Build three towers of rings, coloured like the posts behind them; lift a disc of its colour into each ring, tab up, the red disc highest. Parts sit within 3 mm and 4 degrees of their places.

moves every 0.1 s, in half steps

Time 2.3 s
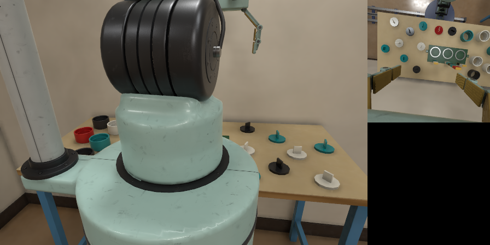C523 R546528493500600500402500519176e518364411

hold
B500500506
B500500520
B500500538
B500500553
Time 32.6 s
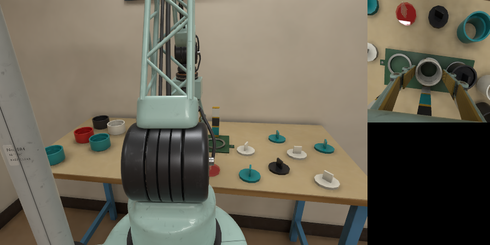C523 R502608481500600500402500518093e498419428

R510442496
R527446494500504500500
R554458483498510500500
R581468473498518500500
R598480468498522500460
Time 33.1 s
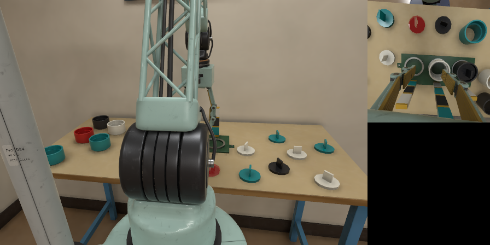C523 R516596477499600500404499527093e504412415

R606492465498522498460
R608500466499522496460
R608502466499522496460
R608502464497522496469
R608508464497522496500
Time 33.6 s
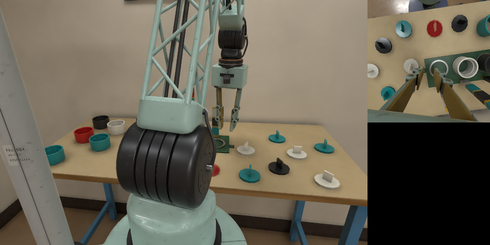C523 R545595468498600500411498546034e520411409

R600516468497522494500
R585526472497518494500
R562532480499512494500
R537532488499506494500
R515524493
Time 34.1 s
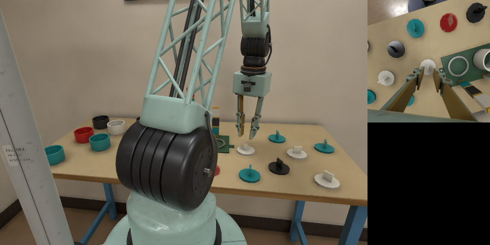C523 R562602462498600500418498557034e533415410

R504514499
R500502500
hold
hold
R500510500
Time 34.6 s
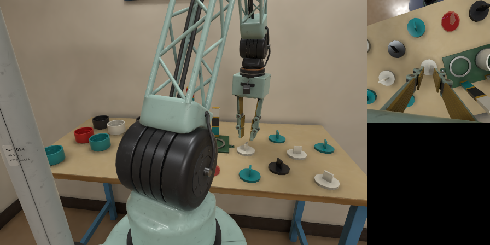C523 R562603462500600500417500556034e533416412

R500522500500502500500
R500534500
R500540500
R500540500
R500534498500500500466
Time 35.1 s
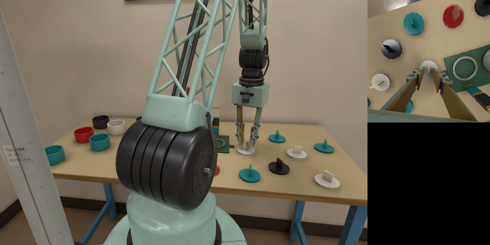C523 R562613462500600500418500557034e537421419

R500522500
R500510500
R500504500
hold
hold
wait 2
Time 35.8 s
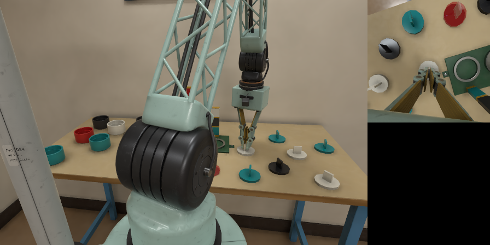C523 R562615462500600500418500557005e538422421

R500486500
R496470501
R485458505500498500500
R471454511500494500500
R448452517498488500500
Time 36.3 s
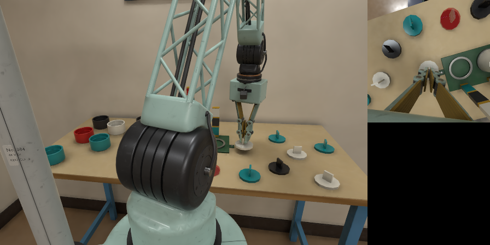C523 R559607463500600500417500556005e533417415

R427452524498484500500
R415460528498482500500
R411464528500480502500
R410470531501480506500
R407472529501480506500
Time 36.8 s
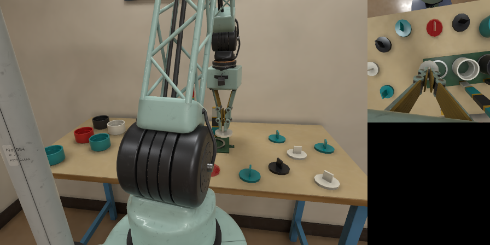C523 R537596470503600499409503541005e515411411

R408474531499480506500
R408474531499480504500
R410480531501482506500
R409490529501482506500
R421504525501484506500
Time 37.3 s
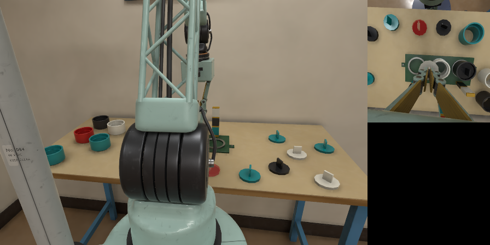C523 R512590478502600499403502524005e501410411

R437518522501488504500
R464524514501494504500
R481522505
R494514501501498504500
hold
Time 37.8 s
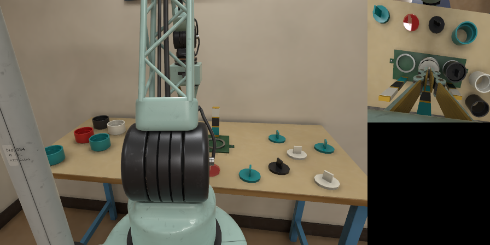C523 R502595482501600499402501517005e497412417

hold
hold
R500510500
R500518500
R500522502
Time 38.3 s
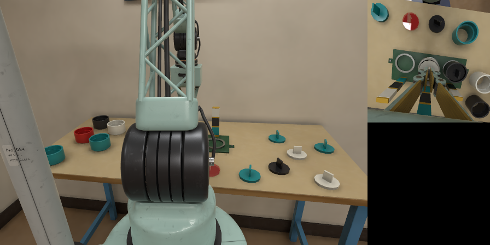C523 R502597482500600499401501517005e497413419

R500522500
R500526500
R500524500
R500518500
R500514500
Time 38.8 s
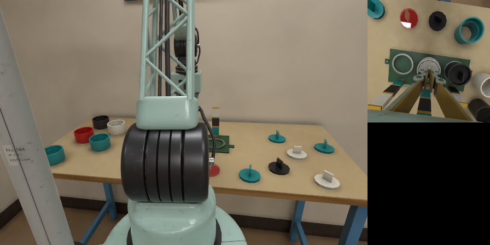C523 R502603482500600499401501517005e498416424

hold
hold
R500506500500500500516
hold
hold
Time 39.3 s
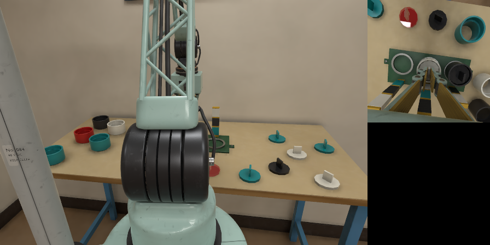C523 R502604482500600499401500517016e498417424

hold
R500494500
R500470500
R498446498
R488442490
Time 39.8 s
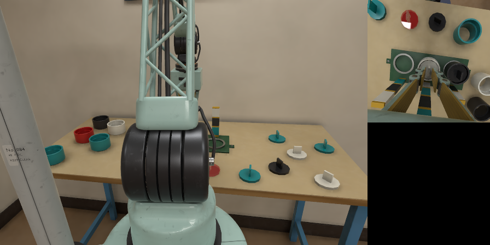C523 R502598481500600499401500517022e498414419

R476456479
R457470462
R440478445500500500540
R429492437500500500540
R427502435498500502540
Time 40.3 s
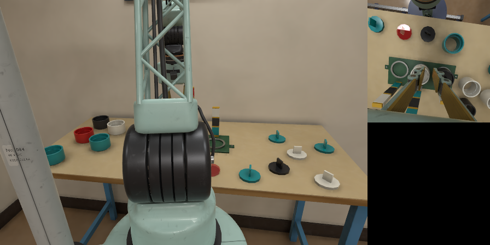C523 R489590470502600501402501517035e490407406

R427508435496500503540
R426508433498500502540
R427512435499500504540
R431518438497500505532
R443526448
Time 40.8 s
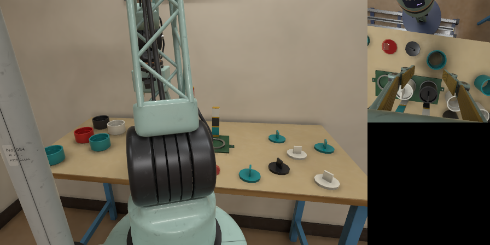C523 R470593453502600501402502518107e479404399

R455532461
R474532476
R488526488
R495514497
hold
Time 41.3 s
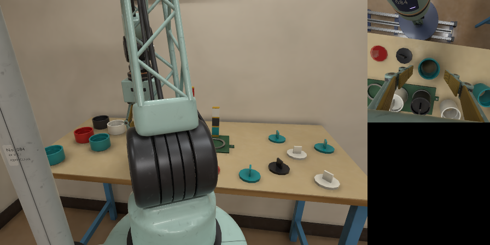C523 R463600447501600500402501518110e474407403

R500500498
hold
R500502500
R500510500
R500520500
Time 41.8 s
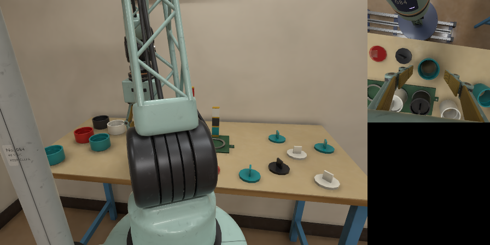C523 R463601447500600499402500517110e474407404

R500532500
R500538500
R500538500
R500532500502500500460
R500522500502500500460
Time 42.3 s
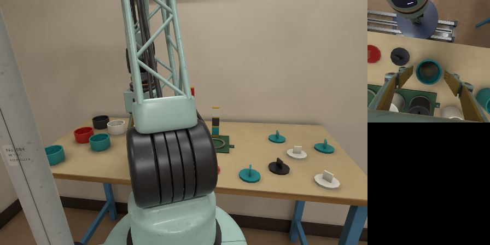C523 R463610447500600499402501518108e472413415

R500512502500500500460
R500504500500500500460
R500502500500500500490
R500502500500500500490
R500502500500500500490
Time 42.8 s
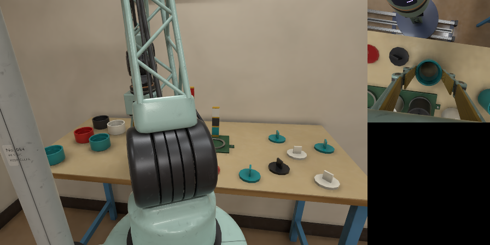C523 R463612447500600499402501518088e471414416

hold
hold
hold
hold
R500486500
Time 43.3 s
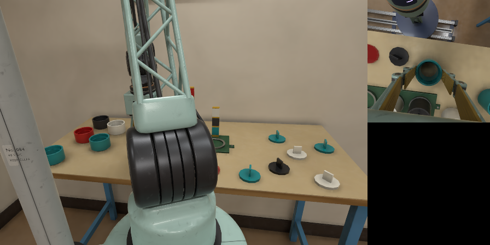C523 R463612447500600500402501517088e471414416

R502470502
R515456504
R532452511
R556452519
R575454526
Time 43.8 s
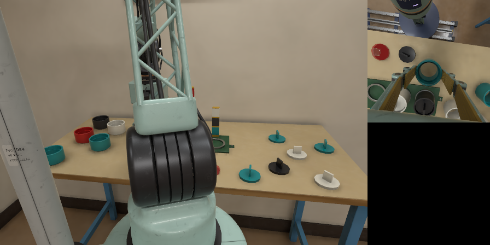C523 R470601449500600499401500517088e479407406

R588460530
R592466532
R594472531
R595476533
R595482535
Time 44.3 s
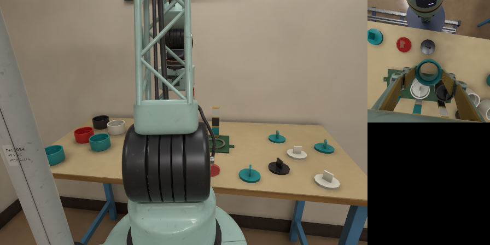C523 R494592457498600499402498517088e494405401

R597488537
R595494537
R594498542
R591508546
R583518549
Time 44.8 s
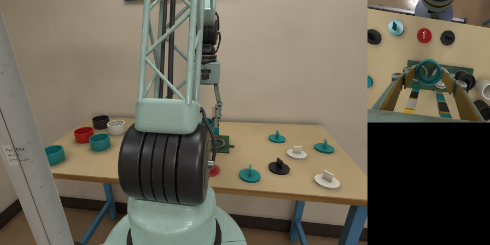C523 R520591468498600499402498517088e507408406

R564532544
R544540535
R524538522
R510528511
R503514504
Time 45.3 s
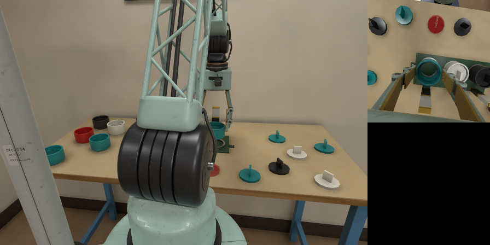C523 R531600476500600499402500518088e514415418

hold
hold
hold
R498510500
R498522500
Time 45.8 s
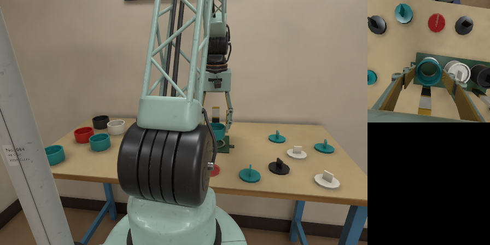C523 R531601476500600500402501517088e514415419

R500528500
R500526498
R500522500
R500516500
R500510500
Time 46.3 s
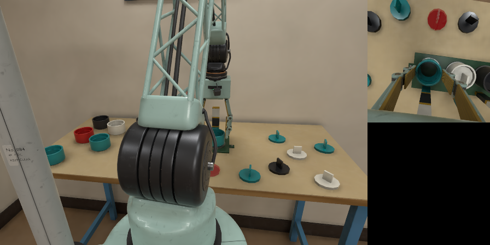C523 R530608476500600499402500517088e516419425

R500510500
hold
R500504500
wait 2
R500506500500500500510
R500506500500500500505
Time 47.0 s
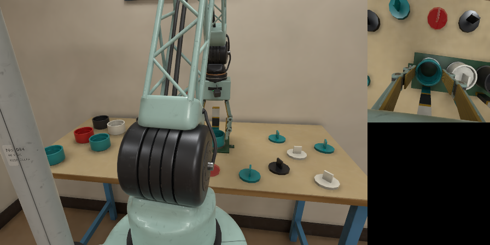C523 R530609476500600500402500518088e516419425

hold
R500504500
R500494500
R500470500
R502448502
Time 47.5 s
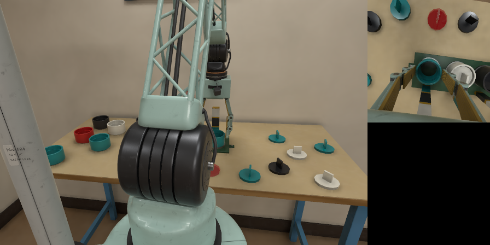C523 R530606476500600500402500517093e516418424

R517440503
R539452506
R570464509498498500500
R595474513498498500460
R608488515498498500460
